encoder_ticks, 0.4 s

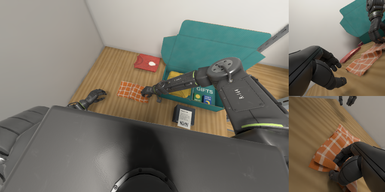R joints 76 8 -138 81 -5 0 84, 409 51 811, 1 5 -100, 10 99 5, 18, tips 13 27 102, 18 56 104, 4 60 104, -11 58 102, -23 59 92. L joints -42 48 2 95 -5 37 43, 330 339 873, 55 -38 -74, -66 35 -67, 23, tips 13 -21 105, 18 -57 106, 3 -57 105, -11 -58 102, -24 -59 92. Torso joints 844. Base. Camera 111 12 1491, 40 7 -91, 18 -98 0
2916,2143,483,2975,1990,2045,3004,18,13,27,102,18,56,104,4,60,104,-11,58,102,-23,59,92,1571,2597,2068,3125,1987,2469,2537,23,13,-21,105,18,-57,106,3,-57,105,-11,-58,102,-24,-59,92,844,0,0,2048

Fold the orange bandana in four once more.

2900,2148,498,2965,1983,2048,2995,0,14,38,100,18,48,103,4,53,103,-11,52,102,-23,54,92,1570,2596,2069,3126,1986,2469,2536,23,12,-21,105,18,-57,106,3,-57,105,-11,-58,102,-23,-58,92,844,0,0,2048
